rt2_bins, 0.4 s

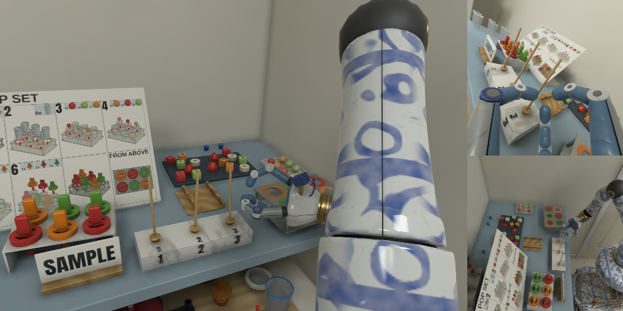R 467 -101 115, 71 70 -4, 70 -71 5, 25, tips 0 -20 133, 18 10 133, -17 10 132. Base. Camera -21 174 438, 82 -41 -40, -43 -90 5

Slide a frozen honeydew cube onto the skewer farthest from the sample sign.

0 122 122 160 116 140 129 211 128 128 128 128 128 128 128 128 128 128 128 128
